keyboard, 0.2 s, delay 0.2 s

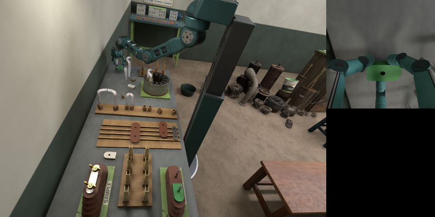R -271 653 1258, 6 100 6, 88 -2 -48, 39, tips 0 -21 153, 19 11 153, -35 20 152. Base. Camera 699, 10 64 76, 99 -16 0

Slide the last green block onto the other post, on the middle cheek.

> d9 r40 s36 i8 q2 l7 x15
